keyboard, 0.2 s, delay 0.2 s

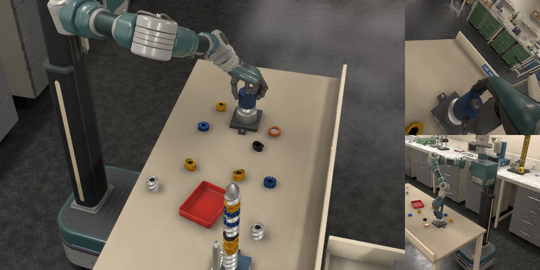R 129 1033 1406, 1 100 0, 100 -1 8, 50, tips 14 15 124, 24 81 126, 6 80 126, -10 43 56, -22 42 51. Base. Camera 1919, -1 65 76, 100 1 0

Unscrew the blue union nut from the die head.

> d1 e22 j1 z12 thumb 0 -6 0 index 0 6 0 middle 0 5 0 ring 0 -1 1 little 0 -1 1
